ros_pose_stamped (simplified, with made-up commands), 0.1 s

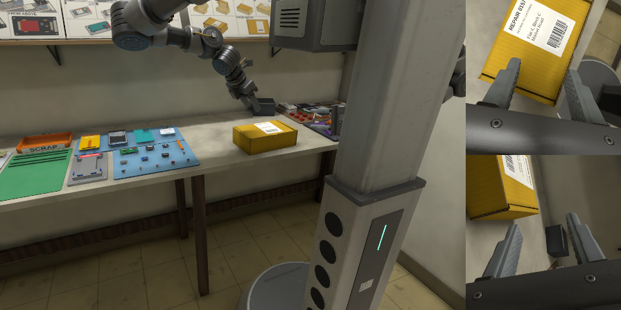R 309 -154 126, 84 52 -15, 17 0 99, 50. L 386 80 180, 14 -56 -82, -97 -23 -1, 50. Base. Camera -503 547 463, 82 -36 -44, -40 -92 1
right_pose: {position: {x: 0.3088, y: -0.1538, z: 0.1259}, orientation: {x: 0.397, y: 0.645, z: 0.584, w: 0.292}}
right_gripper: {position: 0.0501}
left_pose: {position: {x: 0.3859, y: 0.0796, z: 0.1797}, orientation: {x: 0.748, y: -0.592, z: 0.237, w: 0.183}}
left_gripper: {position: 0.0503}
base: {forward: 0.0000, left: 0.0000, turn_left: 0.000}

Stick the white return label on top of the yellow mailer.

right_pose: {position: {x: 0.3086, y: -0.1539, z: 0.1260}, orientation: {x: 0.397, y: 0.645, z: 0.584, w: 0.292}}
left_pose: {position: {x: 0.3853, y: 0.0835, z: 0.1823}, orientation: {x: 0.747, y: -0.593, z: 0.235, w: 0.184}}
